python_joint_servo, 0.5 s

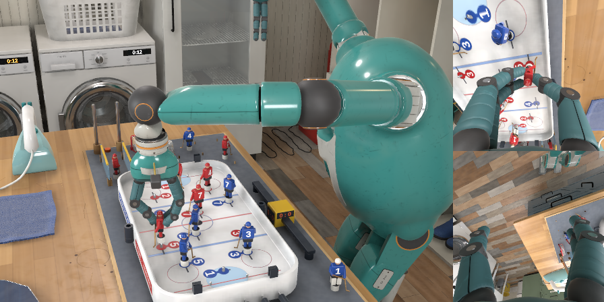R joints -21 123 72 108 -50 107 138, 310 -310 313, 1 0 -100, 0 100 0, 126, tips 0 -75 146, 12 74 147, -12 74 147. L joints 107 74 -97 60 -70 89 11, 550 455 121, -5 0 -100, 100 9 -5, 9, tips 0 13 145, 12 -13 146, -12 -14 146. Torso joints 465. Base. Camera 441 1407 718, -2 -90 -43, -100 2 1
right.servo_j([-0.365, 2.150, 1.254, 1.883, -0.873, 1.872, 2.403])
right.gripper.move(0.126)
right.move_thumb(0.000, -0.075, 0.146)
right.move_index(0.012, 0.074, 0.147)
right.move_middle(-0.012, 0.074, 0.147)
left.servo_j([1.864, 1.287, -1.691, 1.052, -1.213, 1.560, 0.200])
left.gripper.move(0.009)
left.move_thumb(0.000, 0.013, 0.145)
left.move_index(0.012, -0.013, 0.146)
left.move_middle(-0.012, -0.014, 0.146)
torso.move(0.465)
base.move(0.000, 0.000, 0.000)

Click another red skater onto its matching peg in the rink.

left.servo_j([1.840, 1.286, -1.691, 1.064, -1.215, 1.534, 0.205])
left.gripper.move(0.000)
left.move_thumb(0.000, 0.004, 0.141)
left.move_index(0.012, -0.005, 0.143)
left.move_middle(-0.012, -0.006, 0.143)
